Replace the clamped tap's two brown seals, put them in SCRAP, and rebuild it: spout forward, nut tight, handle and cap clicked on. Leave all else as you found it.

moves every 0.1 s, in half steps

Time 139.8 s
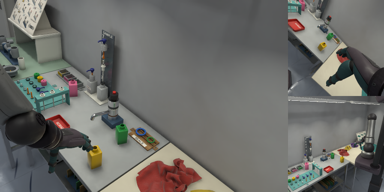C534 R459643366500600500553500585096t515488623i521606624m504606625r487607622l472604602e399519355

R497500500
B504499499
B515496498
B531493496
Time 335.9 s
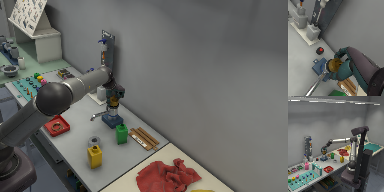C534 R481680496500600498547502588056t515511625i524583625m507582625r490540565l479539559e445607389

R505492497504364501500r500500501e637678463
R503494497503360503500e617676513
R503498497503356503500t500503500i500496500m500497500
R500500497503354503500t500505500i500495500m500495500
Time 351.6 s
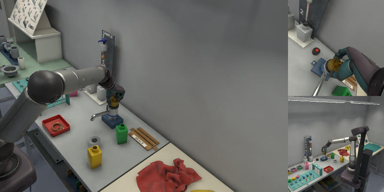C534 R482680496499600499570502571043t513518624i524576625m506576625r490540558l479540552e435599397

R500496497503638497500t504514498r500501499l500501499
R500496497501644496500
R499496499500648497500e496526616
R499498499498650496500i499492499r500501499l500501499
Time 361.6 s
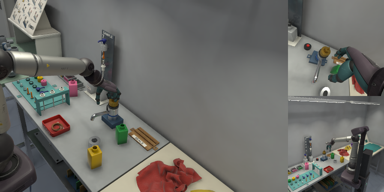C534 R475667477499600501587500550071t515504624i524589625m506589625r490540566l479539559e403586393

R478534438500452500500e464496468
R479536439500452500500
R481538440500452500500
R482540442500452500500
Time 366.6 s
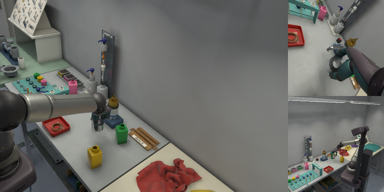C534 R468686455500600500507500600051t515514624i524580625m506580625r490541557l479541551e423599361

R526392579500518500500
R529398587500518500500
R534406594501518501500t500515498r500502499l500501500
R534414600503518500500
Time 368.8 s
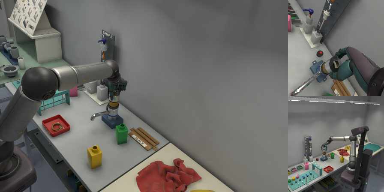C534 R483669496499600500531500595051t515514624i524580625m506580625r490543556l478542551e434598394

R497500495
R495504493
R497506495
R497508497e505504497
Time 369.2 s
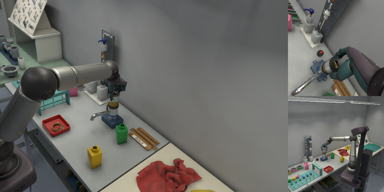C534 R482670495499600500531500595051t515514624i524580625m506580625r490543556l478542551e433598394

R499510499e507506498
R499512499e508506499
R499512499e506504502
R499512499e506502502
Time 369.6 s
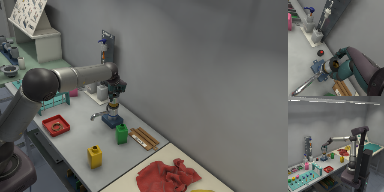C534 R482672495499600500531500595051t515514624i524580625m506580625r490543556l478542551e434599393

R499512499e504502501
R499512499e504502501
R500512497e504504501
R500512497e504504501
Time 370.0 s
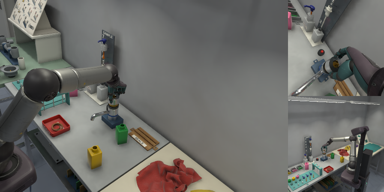C534 R482674495499600500531500595051t515514624i524580625m506580625r490543556l478542551e435599394

R499512499e504504501
R499512499e503502503
R499512499e504502504
R499512499e504502504
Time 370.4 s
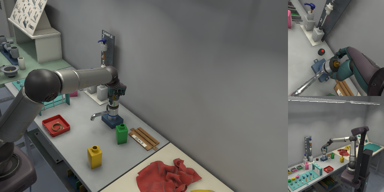C534 R482677495499600500531500595051t515514624i524580625m506580625r490543556l478542551e436600394

R499510499e504504501
R499508499e504502501
Re501502501
hold
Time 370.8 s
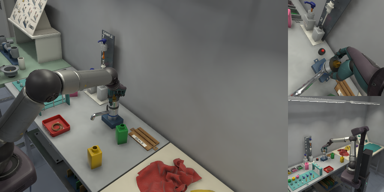C534 R482678495499600500531500595051t515514624i524580625m506580625r490543556l478542551e436600394

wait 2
Rt500511499i499493500m500495499
Rt500504500i500498500m500498500
R499500499t500499500i500501500m500501500
Rt500497500i500503500m500503500
Rt500495500i500505500m500505500
Rt500492500i500507500m500507500r500498504l501498503
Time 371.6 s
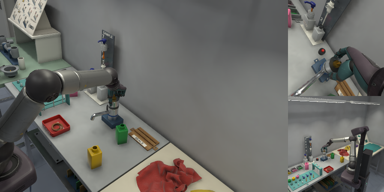C534 R482678495499600500531500595059t515510625i524585626m506584625r490543556l478542551e436600394

Rt500494500i500504500l500499503
Rt500497500r500498507l500499504
R499496499r500500504l500499502
R499484499r500500504l501497504
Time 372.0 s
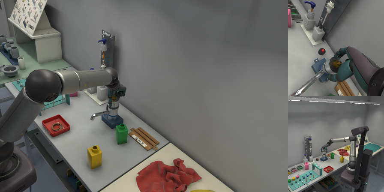C534 R482678495499600500531500595068t515505625i524588626m506588625r490541562l478541555e436600394

R499470499r500500502l501498503
R500448497r500500502l501499503
R499430499499502499500t500504500i500496500m500495500r500499502l500501502
R499418501500506500500
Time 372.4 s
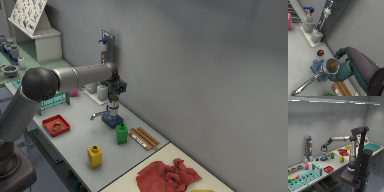C534 R483670495500600500532500595064t515507625i524586626m506586625r490540565l479539559e434598394

R495422512500510500500t500504500i500496500
R492442533500518500500i500499500
R486472557500526500500t500507500i499497500m500497500r500500499l500500499
R481514582500536500500t500502500i500499500m500499500r500500501l501500500
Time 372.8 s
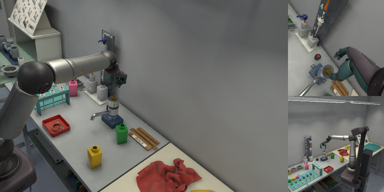C534 R482662500499600500540500592057t515511625i524583626m506583625r490540566l478539559e429596398

R477550595500542500500t501507500i500496500m500496500r500500499l501500499e491506591
R479580593500546500500t500498500i500501500m500501500r500500501l500500501e491514601
R480600583500548497500i500501500l500500501e488518607
R483614568500550497500
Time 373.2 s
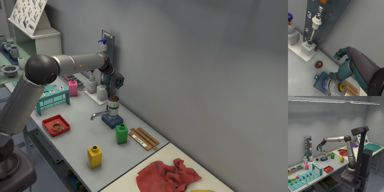C534 R478675516499600500564501577055t515512625i524582626m506582625r490540566l479539560e428598413

R485622553500550497500
R489618536501546499500
R493608523501540499500
R496584510501530499500
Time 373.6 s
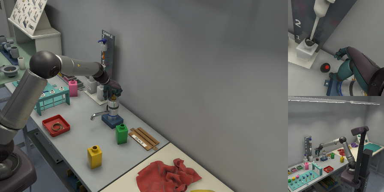C534 R477693523499600500581501559056t515511625i524583626m506583625r490540566l479539560e424602430

R499558504501522499500
R500532500
hold
R500504497500502500500
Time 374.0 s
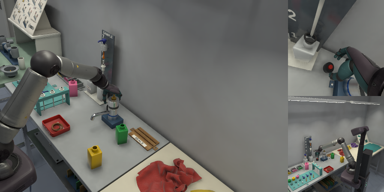C534 R476699523500600500585500553056t515511625i524583626m506583625r490540566l479539560e423604435

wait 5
R500498497
hold
hold
R500510497
R500524497
R498542496
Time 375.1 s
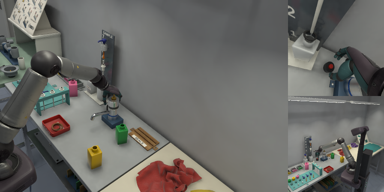C534 R477702523500600500585500553056t515511625i524583626m506583625r490540566l479539560e423604436

R499550499t500505500i500495500m500495500
R497552497
R497544497t500505500i500495500m500495500
R498528496t500504500i500495500m500495500
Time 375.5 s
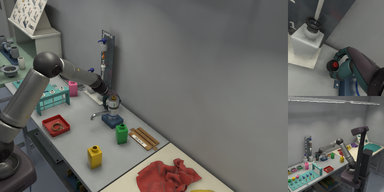C534 R476709523500600500585500553047t515515625i524578626m506578625r490540566l479539560e423607440

Rt500504500i500494500m500495500
Rt500504500i500494500m500495500
Rt500504500i500494500m500495500
Rt500500499i500499500m500495500
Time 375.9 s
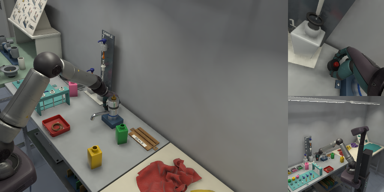C534 R476711523500600500585500553039t515518625i524573626m506572625r490540566l479539560e423607440

Rm500495500
Rt501505499i500496499m500499499
Rt501513498i499493498m500497498r500500498l500500498
Rt501516498i499492498m500496498r500500497
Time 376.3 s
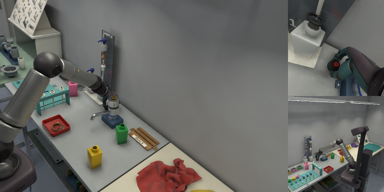C534 R476711523500600500585500553037t515519624i524571625m506570625r490540565l479539559e423607440

Ri499493499l501500497
R500492500i499492499m500495499r500500497
R501480499500496500500r500500497l501501497
R500454497500490500500i499491498m500494498r500500497e515486468
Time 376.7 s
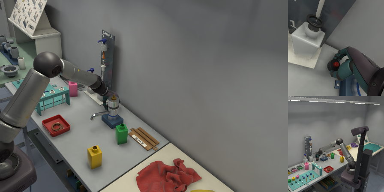C534 R476709523500600500585500553036t515520624i524571626m506570625r490540562l479540555e423607440

R501424493500480500500r500500497l500500498
R502394489500470500500t501515497r500500497l500500498
R505372483500464500500l500500498
R507362474500460500500r500501498l500501498
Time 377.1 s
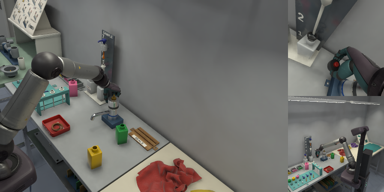C534 R477693521500600500575500566036t515519624i524571626m506570625r490540559l479540553e426602430

R508358464501458501500t501516497i499491498m500494498r500501498l500501498
R510362453501456501500t501517497m500493498
R512366441500456500500t501518497i499490498r500501499l500501499
R515378425500456500500e517486400
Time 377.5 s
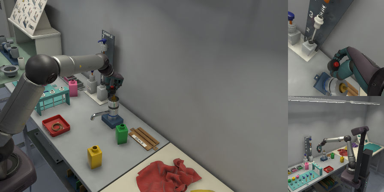C534 R478673515500600500560500580035t515520624i524571626m506570625r490541557l478541551e428598413

R520392411500458500500r499501499
R521422404500460500500
R519458410500466500500
R514494430500474500500t502518496r500502499
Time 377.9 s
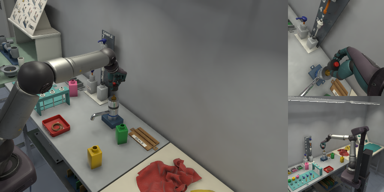C534 R482659499500600500538500592035t515520625i525571626m506570625r490542556l478542551e430596398

R509518454500482503500
R504524477500488503500
hold
hold
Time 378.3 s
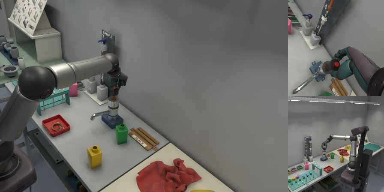C534 R483662495499600500532500595035t515520624i525571626m506570625r490543556l478542551e432597393

hold
hold
R499502499
R500506500
R500510500
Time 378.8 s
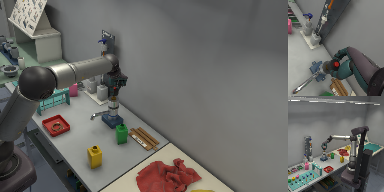C534 R483663495499600500532500595035t515520624i525571626m506570625r490543556l478542551e432597393

R500512500
R500512500
R499514499
R499514499
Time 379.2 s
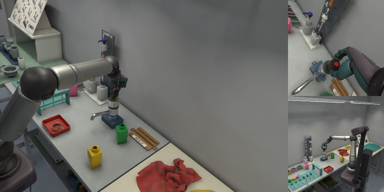C534 R483665496499600500532500595035t515520624i525571626m506570625r490543556l478542551e433598393

R499514499
R499514499
R499514499
R499510499
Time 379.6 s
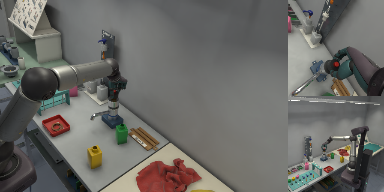C534 R483667496499600500532500595035t515520624i525571626m506570625r490543556l478542551e434598394

R499506499
hold
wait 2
R500500497
R500504497t504531491i497483495m500486495r500499501l500500501
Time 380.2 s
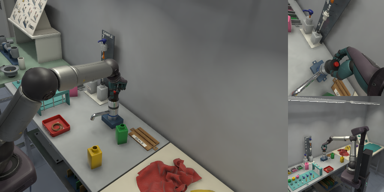C534 R483668496499600500532500595035t515520624i525571626m506570625r490543556l478542551e434598394

R500508497t506547479i496474490m499478490
R499510499t507552474i496471489m499475488
R499516499t507553473i496470488m499474488r500501500
R499522499i496470489l501500499
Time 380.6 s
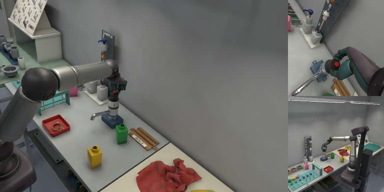C534 R483669496499600500532500595033t515521624i524570625m505569625r490542557l478542552e434598394

R499526499r500501499
R500528497
R500530497
hold
